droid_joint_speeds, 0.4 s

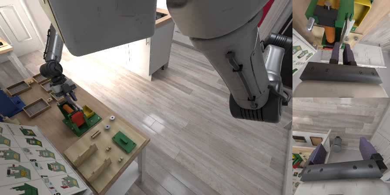R joints 34 20 -29 76 -145 96 -10, 575 -235 314, 3 7 -100, 52 -85 -4, 94. L joints -2 55 -119 105 -62 -45 -108, -127 243 158, 14 -45 -88, 96 29 0, 14. Torso joints 692. Base. Camera -111 -393 721, 41 56 -72, 82 -57 3

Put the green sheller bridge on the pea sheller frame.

[0.00, 0.00, 0.00, 0.00, 0.00, 0.00, 0.00, 0.00, 0.11, -0.16, 0.04, 0.37, 0.57, -0.20, -0.59, 0.68, 0.000, 0.000, 0.000, 0.000]
